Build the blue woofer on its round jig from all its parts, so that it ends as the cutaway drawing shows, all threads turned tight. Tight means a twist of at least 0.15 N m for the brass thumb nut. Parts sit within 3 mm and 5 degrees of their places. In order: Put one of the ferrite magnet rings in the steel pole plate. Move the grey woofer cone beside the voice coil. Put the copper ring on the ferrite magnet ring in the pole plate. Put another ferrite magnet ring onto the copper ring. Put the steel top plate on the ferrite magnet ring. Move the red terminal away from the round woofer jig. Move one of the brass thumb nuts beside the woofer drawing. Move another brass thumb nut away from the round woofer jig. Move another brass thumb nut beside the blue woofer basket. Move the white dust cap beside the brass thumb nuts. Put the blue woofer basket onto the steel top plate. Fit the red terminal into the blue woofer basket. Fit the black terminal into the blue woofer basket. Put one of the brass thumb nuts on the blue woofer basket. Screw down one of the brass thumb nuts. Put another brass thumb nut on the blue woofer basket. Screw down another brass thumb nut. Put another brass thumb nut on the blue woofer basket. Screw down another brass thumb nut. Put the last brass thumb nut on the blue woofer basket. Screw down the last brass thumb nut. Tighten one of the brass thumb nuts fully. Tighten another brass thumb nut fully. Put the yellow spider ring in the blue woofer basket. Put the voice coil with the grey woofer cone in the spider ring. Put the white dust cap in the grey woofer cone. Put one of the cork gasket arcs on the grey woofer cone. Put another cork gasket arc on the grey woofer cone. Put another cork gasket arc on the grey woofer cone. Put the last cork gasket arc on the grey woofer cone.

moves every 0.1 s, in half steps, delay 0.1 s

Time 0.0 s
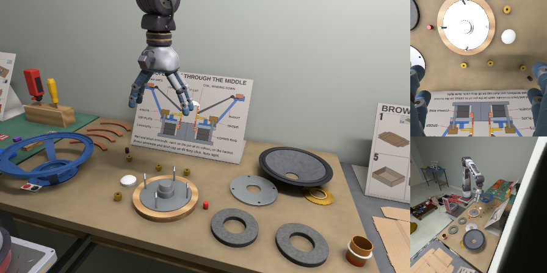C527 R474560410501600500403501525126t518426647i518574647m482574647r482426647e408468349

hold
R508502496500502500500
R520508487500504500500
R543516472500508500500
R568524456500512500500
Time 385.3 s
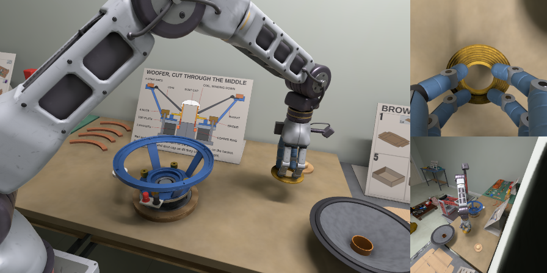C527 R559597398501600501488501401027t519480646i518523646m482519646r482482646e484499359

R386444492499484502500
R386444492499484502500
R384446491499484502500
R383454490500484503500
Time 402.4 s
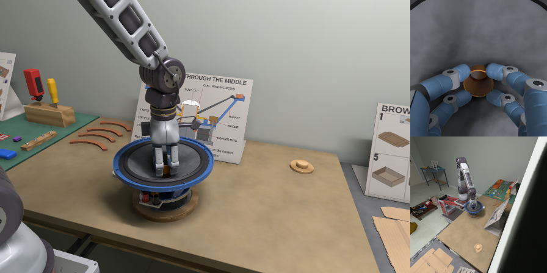C527 R478597392500600503527503404018t518483645i518517645m482517645r482483646e432468342

Ri502489496m502491497r502511496
Ri502489496m502491497r502511496
Ri502489496m502491497r502511496
Ri502489496m502491497r502510496
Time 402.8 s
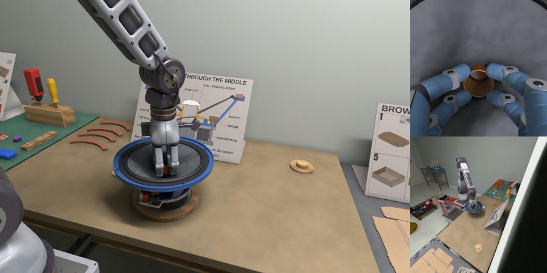C527 R478597391500600503527503404018t518483646i518517645m482517645r482483646e432468342

Ri502489496m502491497r502510496
Ri502489496m502491497r502510496
Rt499506498i502491497m502493498r502509497
Rt500502499i501496499m501497499r501504499
Rt500499500i500501500m500501500r500499500
hold
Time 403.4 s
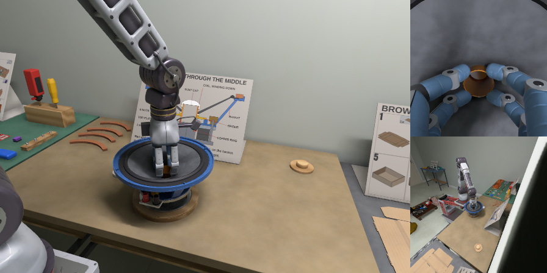C527 R478597391500600503527503404019t518482646i518517646m482518645r482482646e432468342

Rt500499500i500501500m500501500
Rt500499500i500501500m500501500r500499500
Rt500497500i500502500m500503500r500498500
Rt500492500i500508500m500508500r500493500
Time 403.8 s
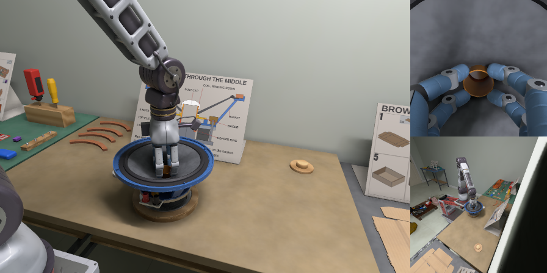C527 R478597391500600503527503404021t519481645i518518645m482519645r482481646e432468342

Rt500490501i500510501m500510501r500491500
Rt500490502i500511502m500511502r500491501
Rt500491502i500510502m500511502r500492501
R500496500t500491502i500510502m500511503r500493502
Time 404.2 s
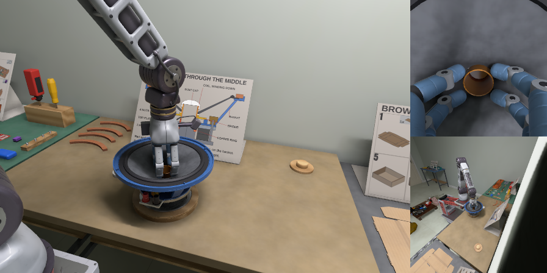C527 R478597391500600503527503404030t519476645i518523645m482523645r482475645e432468342

R500484500t500491502i500511502m500511503r500493502
R500462500t500493501m500510502r500496501
R502442501t500501500i500499500m500499500r500502500
R502442501t500505499i500493498m500492498r500507498
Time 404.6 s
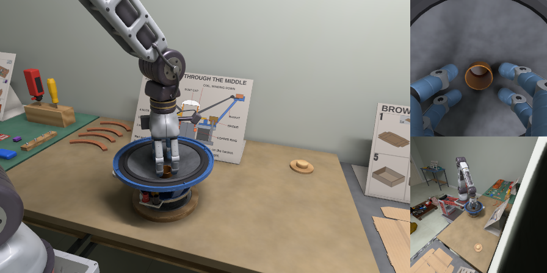C527 R478591391500600503527503404050t518467647i518533647m482534648r482469647e429467339

R500458500t500501499i500499499m500498499r500501499
R498478499t500502500i500498500m500498500r500502500
R500490500i500498500m500498500r500502500
Rt500506500i500492499m500492499r500508499
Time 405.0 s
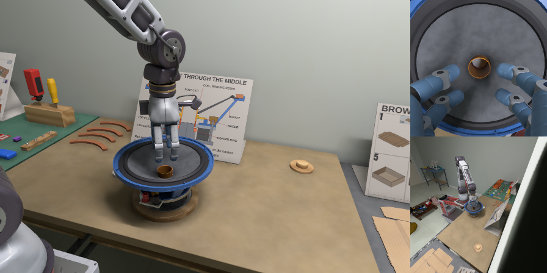C527 R478583391500600503527503404042t518471646i518529646m482529647r482472646e425466335

Rt500501500i500499500m500498500r500500501
R499500502t500499500i500502500m500502500r500496500
R491500508t500494500i500507501m500508501r500491501
R477498518t500492500i500509500m500509500r500491500
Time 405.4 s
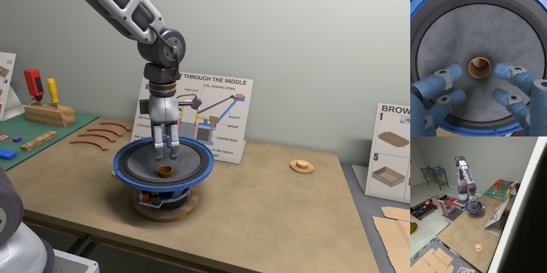C527 R478583392500600503527503404039t518472646i518527646m482527646r482473646e425466335

R454494535i500507500
R430490550498500499500i500504500
R416492562497500500500
R412494564
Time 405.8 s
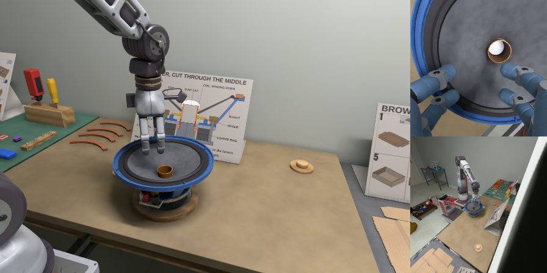C527 R467582400501600502527502404053t518465646i518535646m482535646r482466647e422465335

R408498566499502502500
R405500567499502502500
R416512562499502502500
R430526553
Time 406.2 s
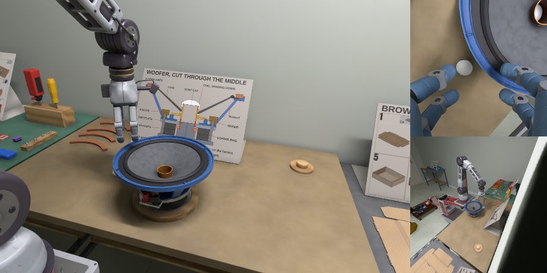C527 R448581413501600501527500404053t518465646i518535646m482535646r482465647e420466339

R451548536
R472566521
R488576509
R496576502
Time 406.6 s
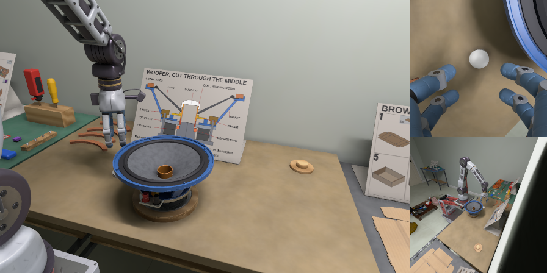C527 R439592420500600500526500403053t518465646i518535646m482535646r482465647e420468349

R500574500500500500500
R501574498
R501562498
R500546497
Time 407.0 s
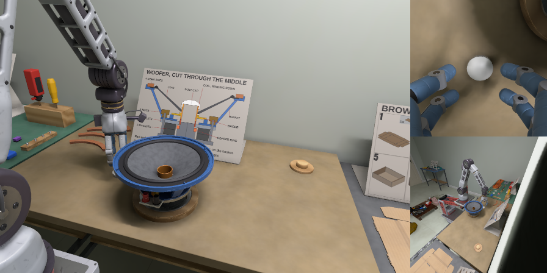C527 R439608420500600500526500404053t518465646i518535646m482535646r482465647e423472361

R500526500
hold
R500502500
hold
hold
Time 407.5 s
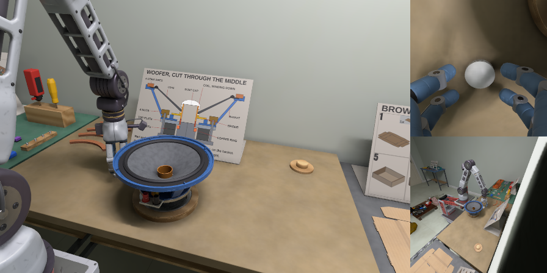C527 R439613420500600500526500403053t518465646i518535646m482535646r482465647e425474366

R500510500
R500526497500502500500
R500532497
R500528497
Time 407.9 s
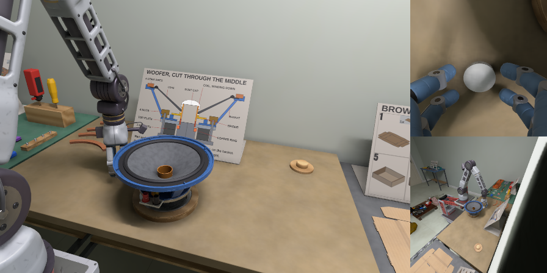C527 R439616420500600500525500403053t518465646i518535646m482535646r482465647e425475368

R498518499
hold
R500500500
hold
Rt500501500i500499500m500499500r500501500
Rt500504500i500496500m500496500r500505500
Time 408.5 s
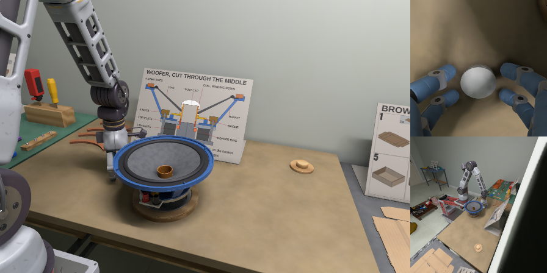C527 R439619419500600500525500403053t518465646i518535646m482535646r482465647e426476371

Rt500505500i500495500m500495500
Rt500505500i500495500m500495500r500505500
Rt500505500i500495500m500495500r500505500
Rt500505500i500495500m500495500r500505500
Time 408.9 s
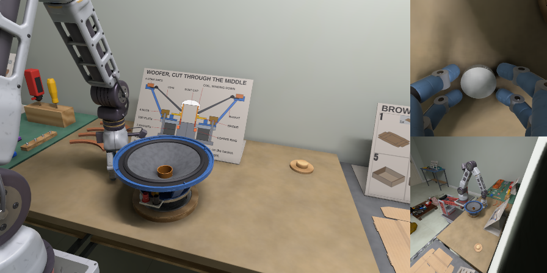C527 R439619419500600500525500403043t518471647i518530646m482530646r482470647e426476371

Rt500505500i500495500m500495500r500505500
Rt500505500i500496500m500495500r500505500
Rt500505500i500496500m500496500r500505500
Rt500505500i500496500m500496500r500505500
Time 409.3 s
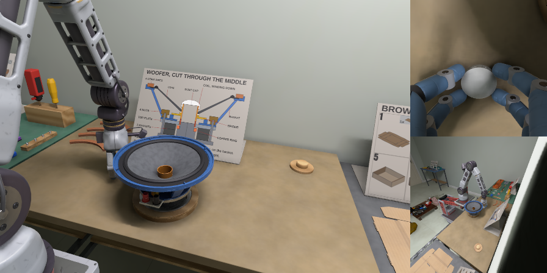C527 R439619419500600500525500403032t518477647i518524646m482524646r482476647e426476371

Rt500501500i500499500m500499500r500501500
Rt500504498i500494498m500493498r500506498
Rt500508497i500487496m500487496r500513496
Rt500512496i500483494m500482494r500517494
hold
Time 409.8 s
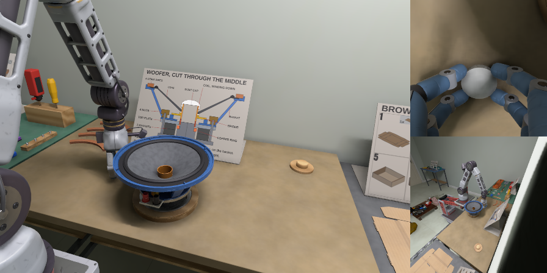C527 R439619419500600500525500403027t519479646i518522646m482522646r482479646e426476371

Rm500484495
Ri500485495
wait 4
R500498500
R500490500499500502500
R500482500
R500474500
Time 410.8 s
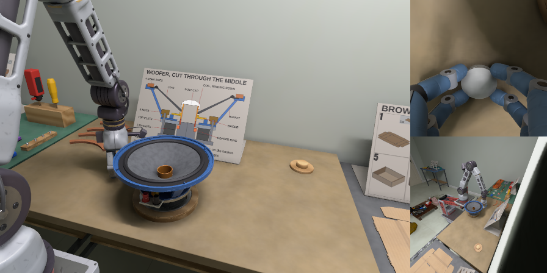C527 R438618419500600500525500403026t519479646i518522646m482522646r482479646e426476370

R500470500
R500478500
hold
hold
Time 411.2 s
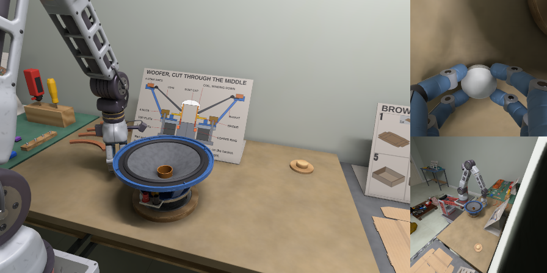C527 R438613419499600500525500403026t519479646i518522646m482522646r482479646e425474366

hold
R500488500
R500472500
R500446500
R502424501
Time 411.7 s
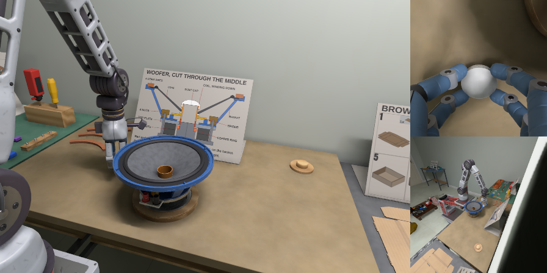C527 R438610419499600500525500403026t519479646i518522646m482522646r482479646e424473364

R503404500
R506398495
R523406482
R540424470
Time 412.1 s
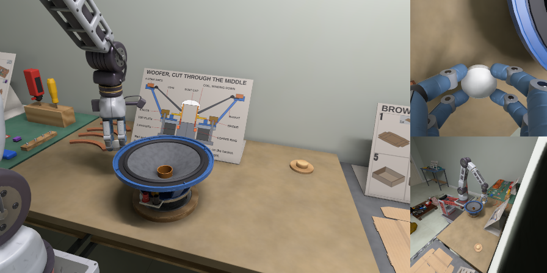C527 R439592419500600500525500403026t519479646i518522646m482522646r482479646e421468350

R557454458498498499500
R567480447
R581496438500498500500
R587502433500498500500
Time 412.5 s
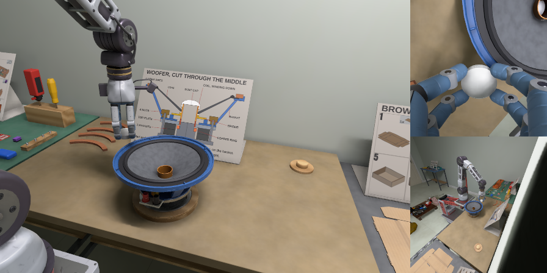C527 R450581411500600500526500403026t519479646i518522646m482522646r482479646e420466339

R587512433
R579524437498498499500
R568536446
R557542458500498497500
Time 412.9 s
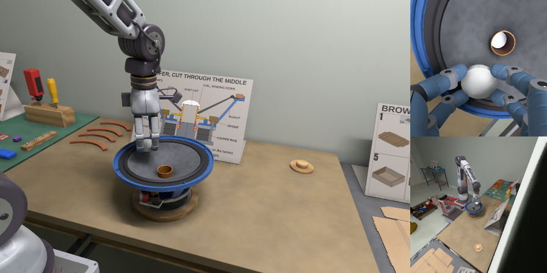C527 R468583397499600500527501404026t519479646i518522646m482522646r482479646e423466335

R535540474500498497500
R515532486
R504518498
hold
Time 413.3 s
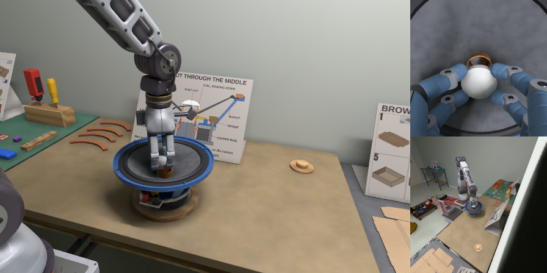C527 R476591391500600500528500404026t519480646i518522646m482522646r482479646e428467339

hold
hold
R506502502
R513506502
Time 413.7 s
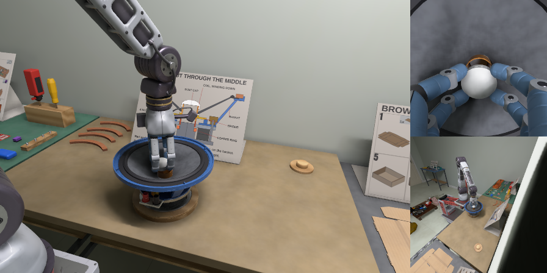C527 R476592391500600500528500404026t519480646i518522646m482522646r482479646e428467339

R513512502
R506516502
R502518501
R500516500
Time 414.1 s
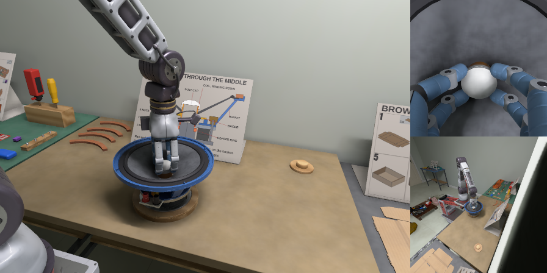C527 R478594392500600500528500404026t519480646i518522646m482522646r482479646e430467341

R500510500
hold
hold
R500506500
R500508500
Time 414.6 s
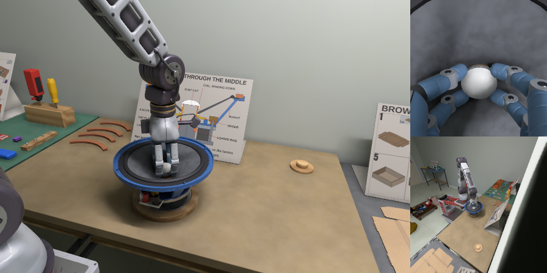C527 R478596392500600500528500404026t519480646i518522646m482522646r482479646e431468342

R500512500
R500514500
hold
hold
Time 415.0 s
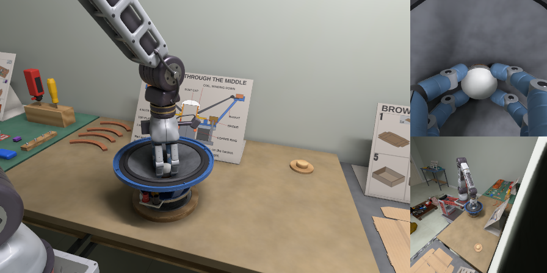C527 R478597392501600500528500404026t519480646i518522646m482522646r482480646e432468343

Ri501486496m501484495r501515495
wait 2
R500506500i501485496m501484495r501515495
R500502500i501485496m501484495r501515495
R500498500i501485495m501484495r501515495
R498496499i501485495m501484495r501515495
R500494500i501485495m501484495r501515495
R500494500i501485495m501484495r501515495
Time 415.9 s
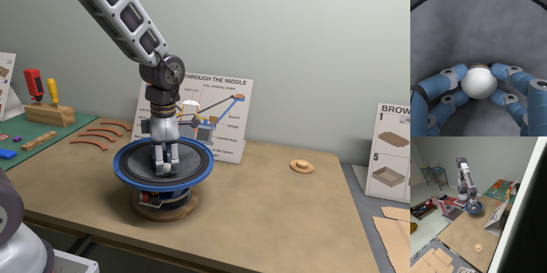C527 R478596392500600500528500404026t519480646i518522646m482522646r482479646e432468342

Ri501485495m501484495r501515495
Ri501485495m501484495r501515495
Ri501485495m501484495r501515495
Ri501485495m501484495r501515495
Ri501485495m501484495r501515495
R500502500t499510497i502485495m501484495r502515495
R500506500i502485495m502484495r502515495
R500506500i502485495m502484495r502515495
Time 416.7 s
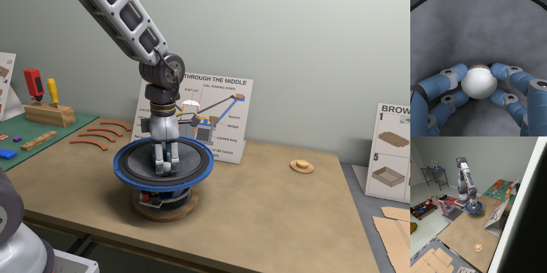C527 R478596392500600500528500404026t519480646i518522646m482522646r482479646e431468342

R500504500i502485495m502484495r502515495
Ri502485495m502484495r502515495
Ri502485495m502484495r502515495
Ri502485495m502484495r502515495
Ri502485495m502484495r502515495
Rt499508497i501489496m501488496r501511496
Rt500503499i500496499m500496499r500504499
Rt500499500i500501500m500501500r500499500
hold
Rt500499500i500501500r500499500
Rt500499500m500501500r500499500
Rt500496500i500503500m500503500r500497500
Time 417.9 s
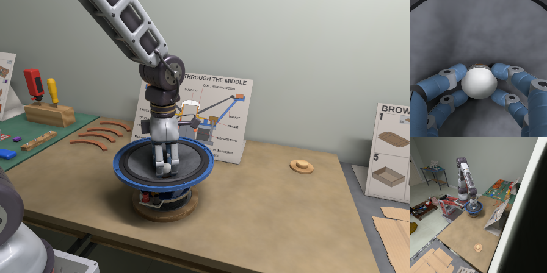C527 R478596392500600500528500404029t519478646i518524646m482523646r482478646e432468343

Rt500491500i500507500m500508500r500492500
Rt499489500i500509500m500510500r500490500
Rt499488501i500510501m500511501r500489501
R500504500t499489502i500509501m500510501r500490501
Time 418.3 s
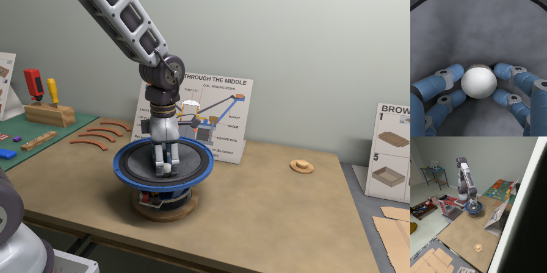C527 R478596392500600500528500404038t519474645i518528646m482527645r482474646e432468342

Ri500509501m500509501r500491501
Rt500490502m500509502r500491501
R500500500i500509501m500509502
R500490500m500509502
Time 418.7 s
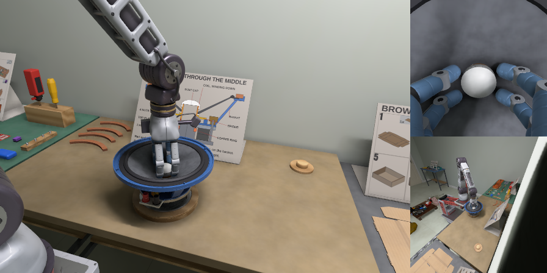C527 R478596392500600500528500404044t518471646i518530646m482530645r482470646e431468342

R500470500t501492501m500508501r500494501
R500450500t501498500i500501500m500501500r500499500
R500444500t500508499i500491499m500490498r500508499
R499456502t500513497i500483497m500482496r500516497
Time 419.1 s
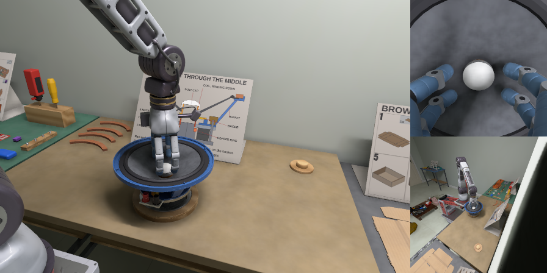C527 R478590392500600500528500404060t519462647i518538647m482538647r482463647e428467339

R500476503t500501500i500499500m500499500r500501500
Rt500499501i500501501m500503501r500499501
hold
hold
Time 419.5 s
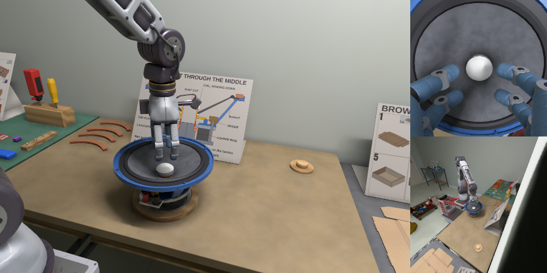C527 R478584392500600500528500404046t519468646i518531646m482530646r482470646e425466336

R488498509500490500500t500502500i500499500m500499500r500501500
R476494522500478500500t500505500i500495500m500496500r500505500
R454490541500462500500t500505500
R442488554500452500500t500505500i500495500m500496500r500505500
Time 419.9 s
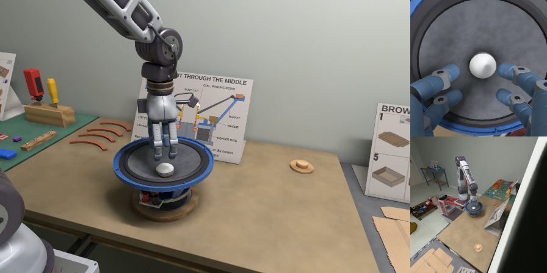C527 R476583394500600500535500406043t519471647i518530647m482530646r482470647e425466336

R443490553500454500500t500501500i500499500m500499500r500501500
R454494545500460500500t500504499i500494499m500494499r500506499
R448498549502456501500t500501500i500499500m500499500r500501500
R435500561502444501500t500501500i500499500m500499500r500501500
